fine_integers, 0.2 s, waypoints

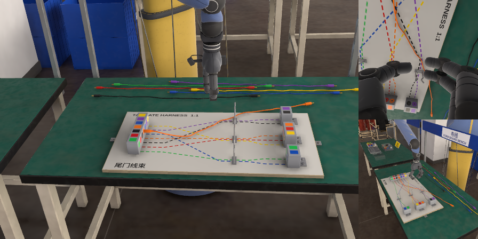R 647 -406 138, -1 -2 -100, -80 60 0, 24, tips 0 -24 158, 15 22 160, -15 23 160. Base. Camera 1667 -1317 882, -68 51 -52, 62 78 -6
64711,-40586,13798,13983,-27924,121,2437,0,-2434,15847,1517,2247,15973,-1517,2261,15989,0,0,0

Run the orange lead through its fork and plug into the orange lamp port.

66631,-35728,13869,14501,-27714,82,2414,0,-2488,15876,1517,2276,15983,-1517,2291,16008,6,7,3
